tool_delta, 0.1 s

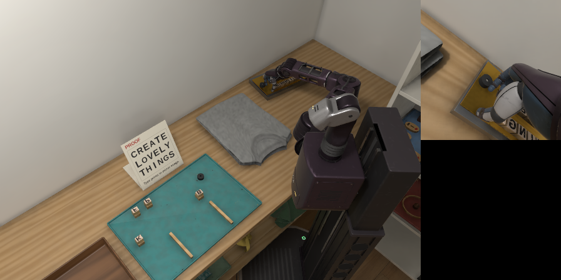R 284 1200 1349, 0 100 0, -51 0 86, 23, tips 13 14 104, 12 62 105, 5 37 62, -9 34 55, -18 33 50. Base. Camera 1246, 0 76 65, 100 -1 0

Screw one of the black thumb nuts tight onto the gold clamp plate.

R495504502500500500504t500500500i500509500m500500500r500500500l500500499 B500500500
